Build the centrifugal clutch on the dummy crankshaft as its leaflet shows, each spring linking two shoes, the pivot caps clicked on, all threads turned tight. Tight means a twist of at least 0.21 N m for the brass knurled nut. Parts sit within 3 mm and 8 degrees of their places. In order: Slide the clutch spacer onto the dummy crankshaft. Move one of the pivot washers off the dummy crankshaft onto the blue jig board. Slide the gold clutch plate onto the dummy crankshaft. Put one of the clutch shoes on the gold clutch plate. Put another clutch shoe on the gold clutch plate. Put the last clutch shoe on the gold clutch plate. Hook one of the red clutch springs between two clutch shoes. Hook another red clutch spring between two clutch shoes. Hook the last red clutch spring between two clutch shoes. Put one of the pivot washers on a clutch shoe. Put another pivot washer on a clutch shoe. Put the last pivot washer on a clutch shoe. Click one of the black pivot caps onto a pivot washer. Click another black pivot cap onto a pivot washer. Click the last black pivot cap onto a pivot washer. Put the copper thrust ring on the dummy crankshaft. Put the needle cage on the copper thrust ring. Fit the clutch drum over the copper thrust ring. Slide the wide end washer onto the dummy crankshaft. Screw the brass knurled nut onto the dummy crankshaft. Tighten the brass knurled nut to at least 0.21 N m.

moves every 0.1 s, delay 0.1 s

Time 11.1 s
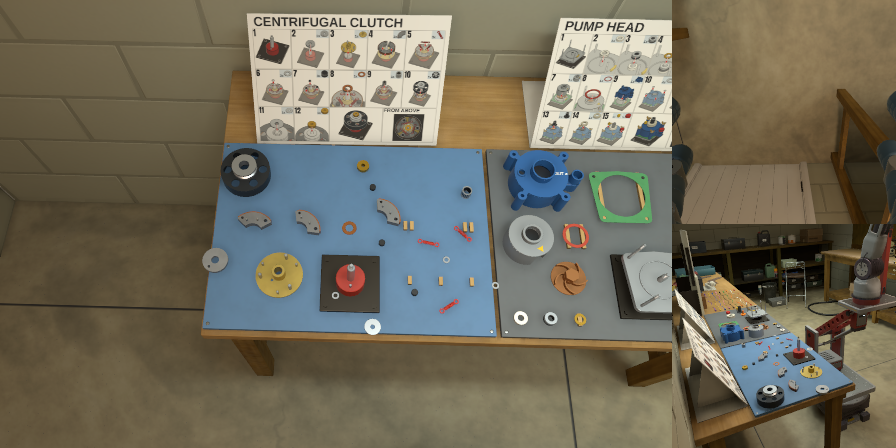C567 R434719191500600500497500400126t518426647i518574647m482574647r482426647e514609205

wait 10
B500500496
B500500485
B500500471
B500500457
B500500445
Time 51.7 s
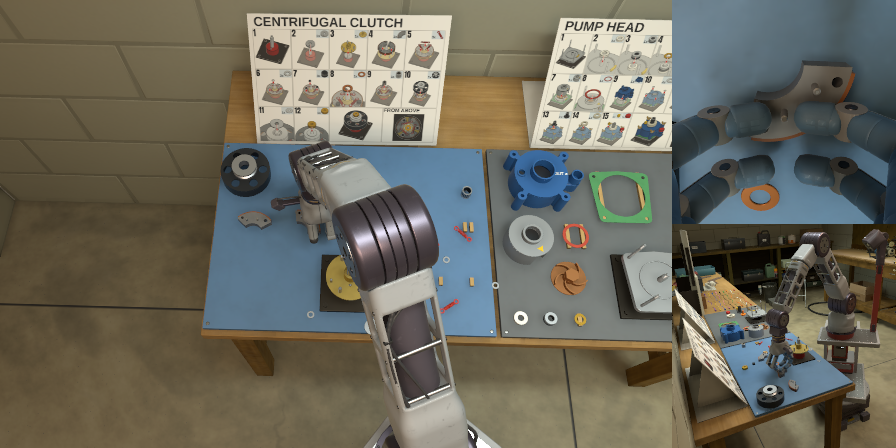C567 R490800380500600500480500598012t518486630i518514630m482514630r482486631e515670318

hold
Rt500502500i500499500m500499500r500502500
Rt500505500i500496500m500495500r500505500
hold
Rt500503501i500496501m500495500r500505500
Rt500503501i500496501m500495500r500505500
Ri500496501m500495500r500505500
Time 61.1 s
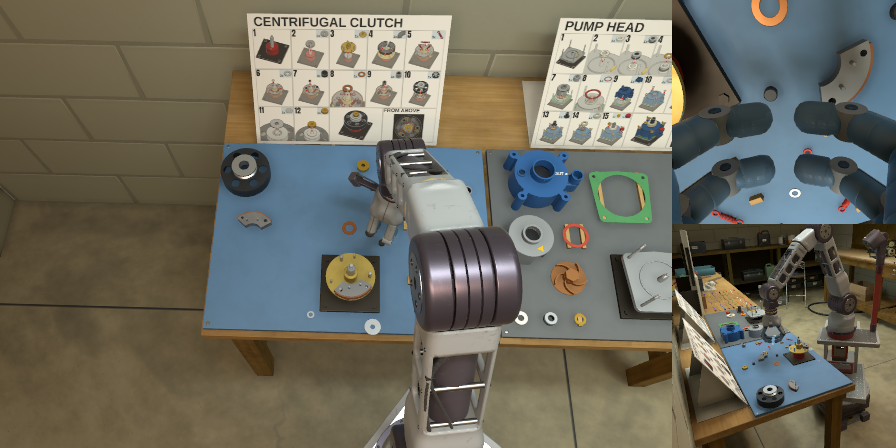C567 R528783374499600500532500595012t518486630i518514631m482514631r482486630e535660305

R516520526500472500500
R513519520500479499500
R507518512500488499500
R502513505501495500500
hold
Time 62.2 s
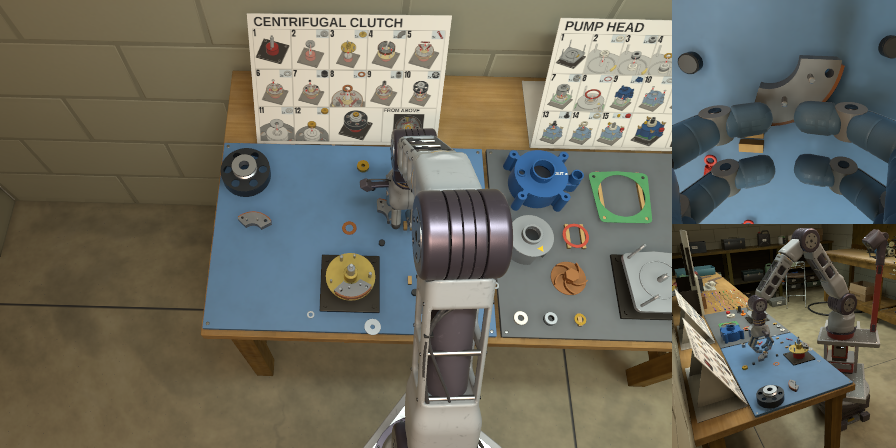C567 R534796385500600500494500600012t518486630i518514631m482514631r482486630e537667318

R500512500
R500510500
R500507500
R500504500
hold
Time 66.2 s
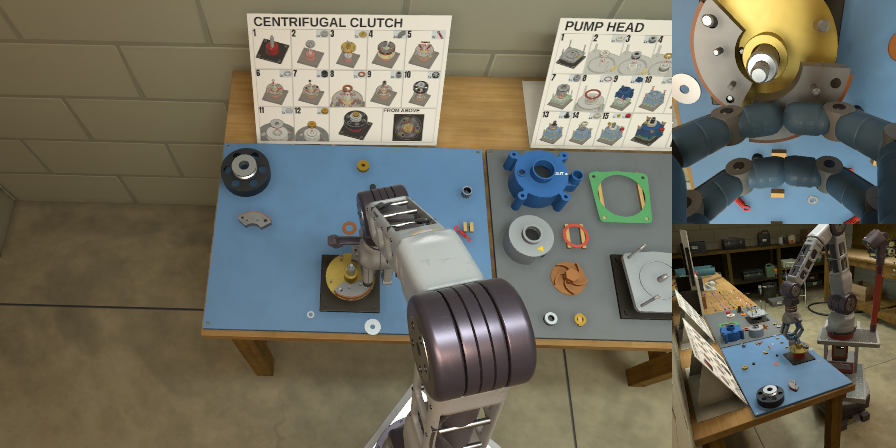C567 R519780349498600501496499600000t518493630i518507630m482505629r482495629e533651282

R500504501
R500505500
R500505500
R500504500
R500505500
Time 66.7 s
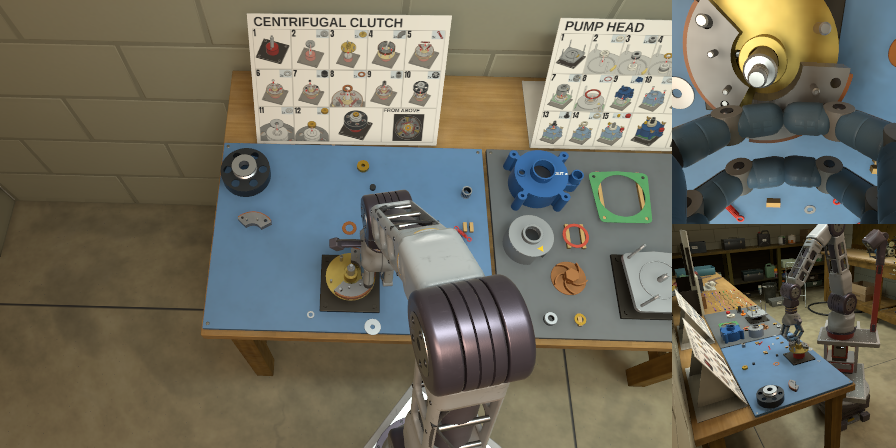C567 R519783349497600502495498600000t518493630i518507630m482505629r482495629e533652284

R500505499
R500505499
R500505500
R500505500
R500504500
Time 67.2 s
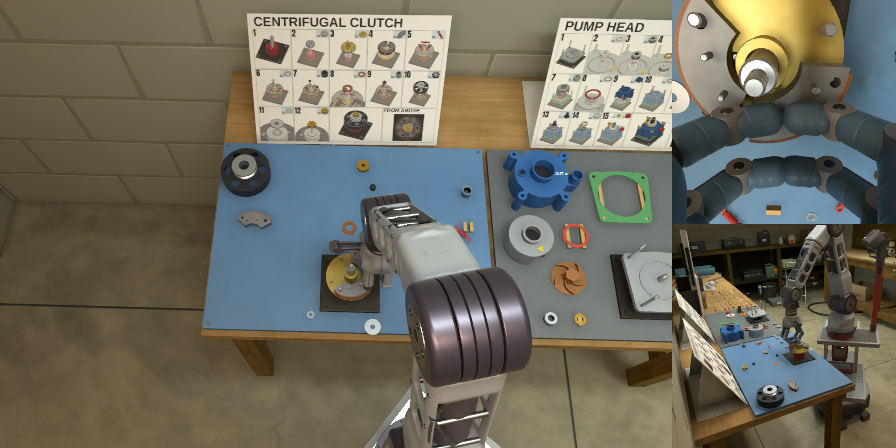C567 R519785349497600502495498600000t518493630i518507630m482505629r482495629e532652286

R500504500
R500504500t500507495i500488492m500489493r500511493
Rt500501500i500499500m500499500r500501500
Rt500499500i500501500m500500501r500499500
Rt500499500m500501500
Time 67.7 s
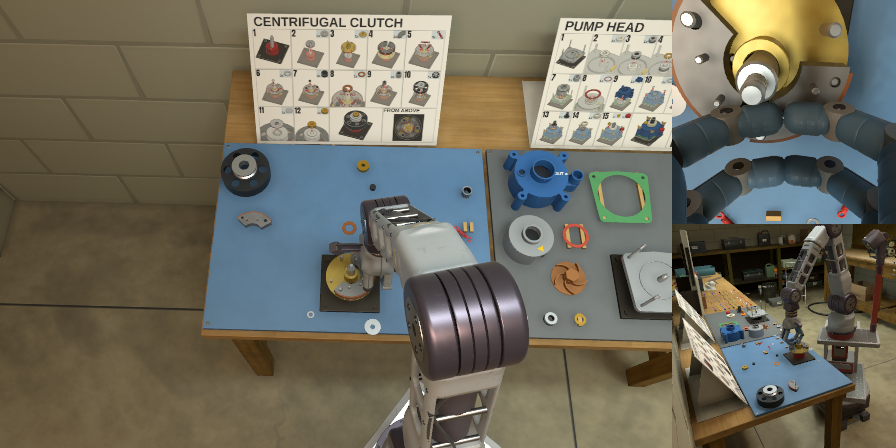C567 R519787349497600502495498600001t518492630i518509630m482506630r482493630e532653287

Rt500499499r500500499
Rt500499500i500501500m500501499r500500499
Rt500495500i500505500m500504500r500496500
Rt500494500i500506500m500506500r500495501
Rt500494500i500504500r500495501
Rt500496501m500504501
Rt500497501r500498501
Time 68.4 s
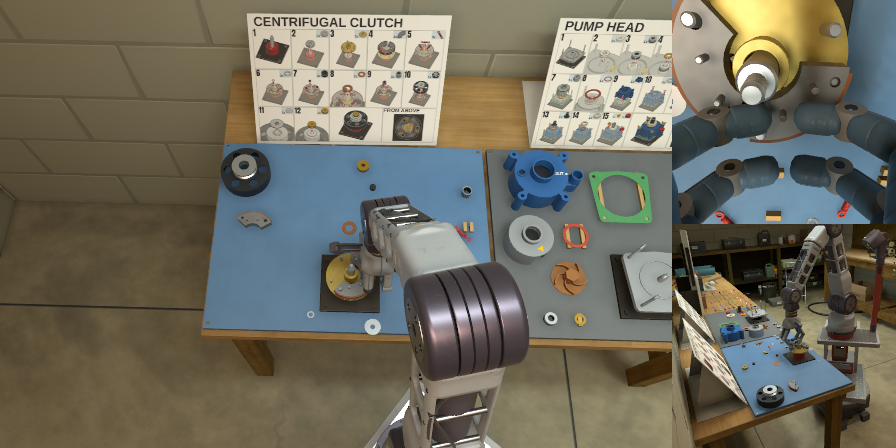C567 R519787349497600502495498600014t518485630i518514630m482512630r482488630e532653287

hold
Rt500499501
Rt500500501
hold
R500497500t500501501
R500490500
R499479501501498500500t500502500
R497469502500495500500
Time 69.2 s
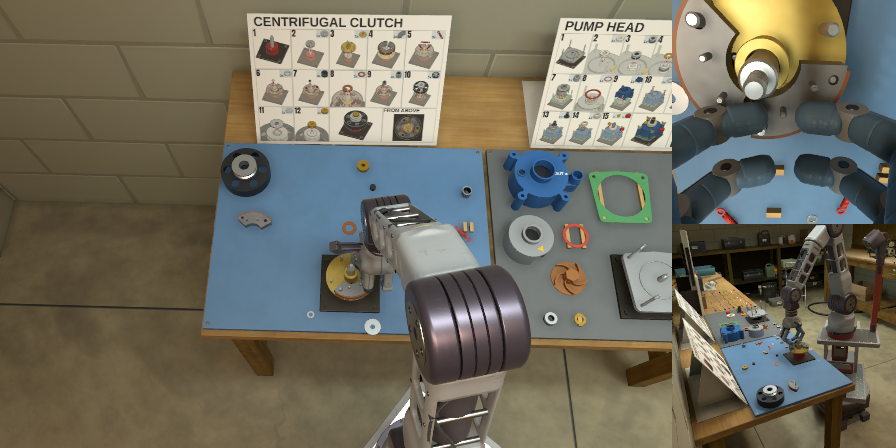C567 R519784349497600502495497600014t518484631i518514630m482514631r482487631e533651283

R491467505500492500500
R483473511500490500500
R473485517499488499500
R465499522499487499500
R459509525499485500500
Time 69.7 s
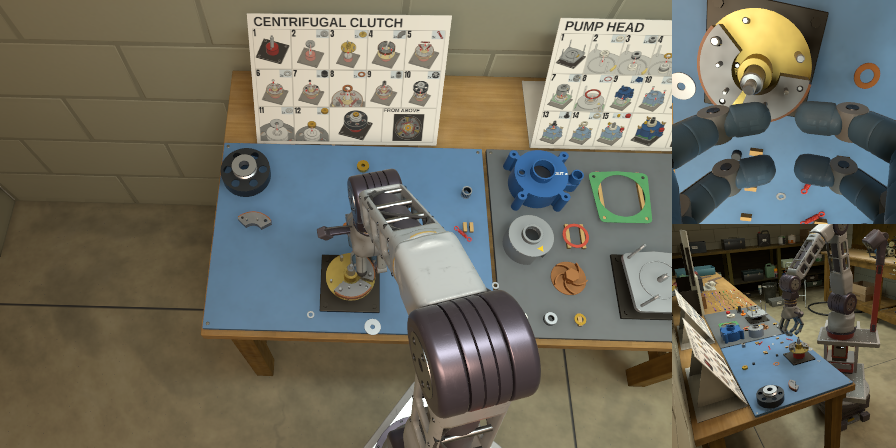C567 R509771354498600502477498597013t518485631i518514630m482514631r482487631e530652283

R458513525500485500500
R458515526500484500500
R458515526500484500500
R457515526500484500500
R457514525500484500500
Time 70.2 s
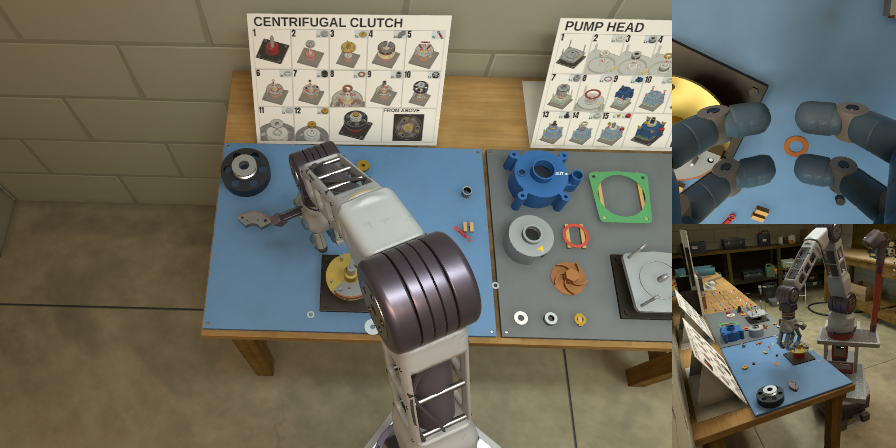C567 R487778368498600500450499587013t518485631i518514630m482514631r482487631e517660301

R458515525500485500500
R458516525501485500500
R462518523501486500500
R467520520500488500500
R477520514500492500500
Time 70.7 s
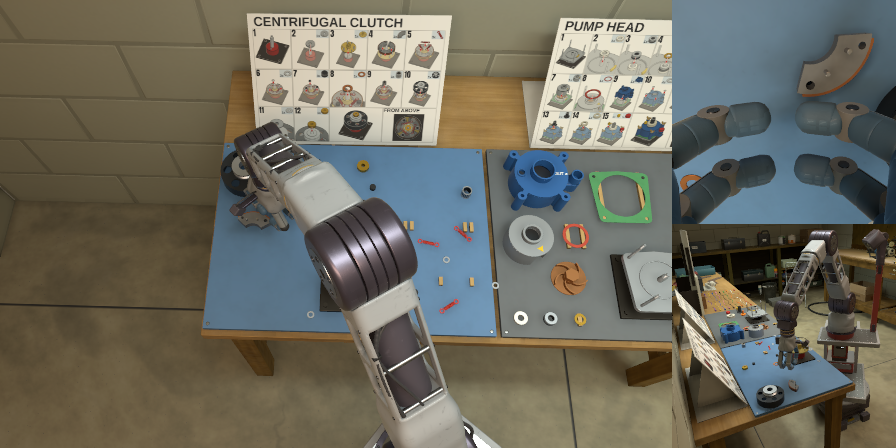C567 R465787381500600500428500570013t518485631i518514630m482514631r482487631e503673316

R488518507
R496512503501499500500
R499506500
hold
hold
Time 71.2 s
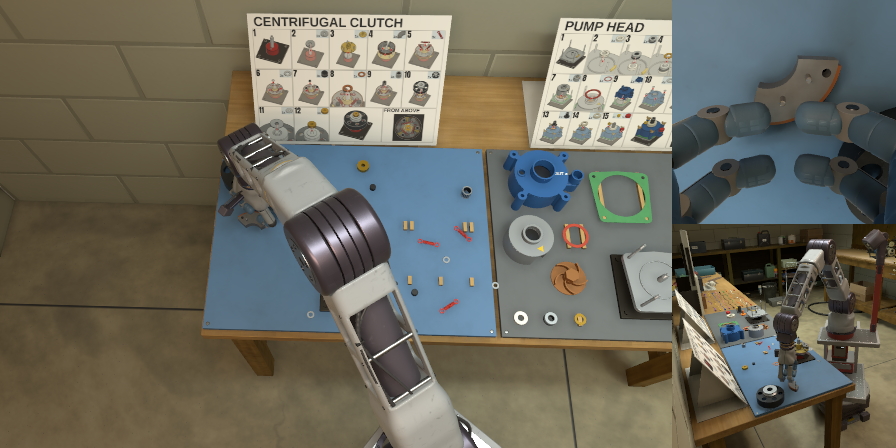C567 R460794384500600500425500566013t518485631i518514630m482514631r482487631e500677319

hold
R501506500
R501512501
R500513501
R500511500
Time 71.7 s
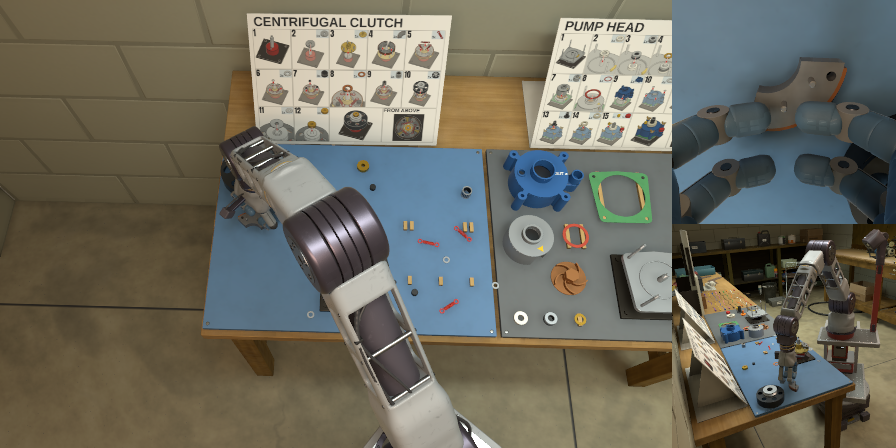C567 R460797385500600500425500566013t518485631i518514630m482514631r482487631e500678320

R500509500
R500506500
hold
Rt500501500i500499500m500498500r500502500
Rt500504501i500496501m500495500r500505500
Rm500495500
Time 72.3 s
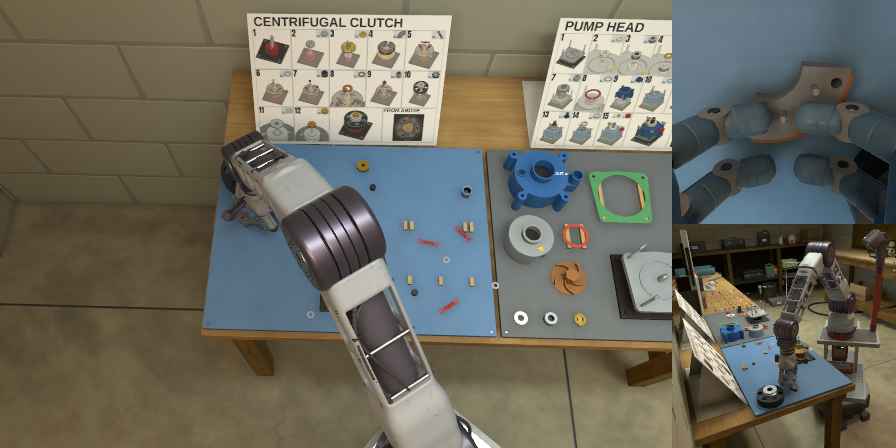C567 R460800384500600500425500566010t518487630i518513630m482512631r482488631e499679321

R500501500500499500500t500504501i500496501m500495500r500505500
Rt500503500i500495500m500495500r500505500
R500502500500500500500t500504500i500495500m500495500r500505500
Rt500499500i500499500m500499499r500501499
Rt500504497i500492495m500491494r500509494
Rt500510493i500484489m500483487r500517487
